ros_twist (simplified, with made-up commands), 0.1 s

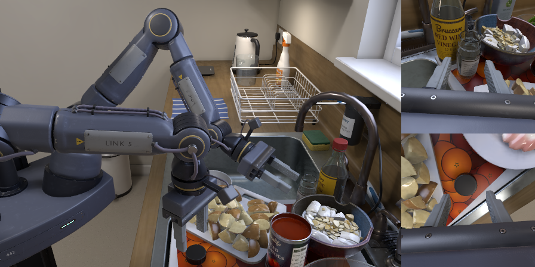R 518 178 252, 1 0 -100, 13 -99 0, 55. L 568 467 260, 92 19 -34, 21 -98 0, 52. Camera 877 -165 735, -62 64 -45, 72 70 0

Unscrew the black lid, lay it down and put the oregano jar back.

right_twist: {linear: {x: -0.034, y: -0.028, z: 0.148}, angular: {x: 0.00, y: 0.00, z: 0.00}}
right_gripper: {position: 0.055}
left_twist: {linear: {x: -0.111, y: -0.023, z: 0.110}, angular: {x: 0.00, y: 0.00, z: 0.00}}
left_gripper: {position: 0.052}
